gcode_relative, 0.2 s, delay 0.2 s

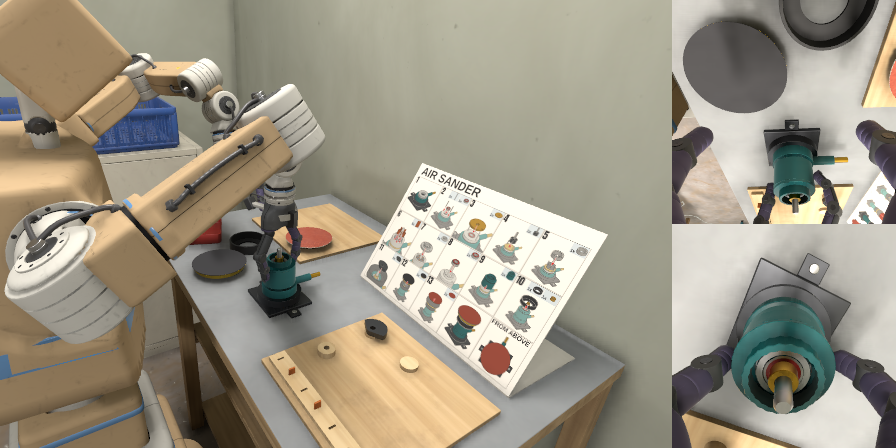R 390 -36 78, -1 0 -100, 92 38 0, 68, tips 0 -42 146, 0 42 146. L 381 156 137, 0 -34 -94, 100 -1 0, 106, tips 0 61 146, 0 -61 147. Base. Camera 39 -721 524, 53 74 -41, 83 -56 5

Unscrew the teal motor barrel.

T1 G91 G1 X-0.3 Y-0.8 Z-0.6 A0.0 B0.2 C0.0 S49.7
T1 M100 (thumb) 0.0 4.1 -0.8
T1 M100 (index) 0.0 -8.5 -0.9
T2 G91 G1 X0.0 Y0.0 Z0.0 A0.0 B0.0 C0.0 S105.8
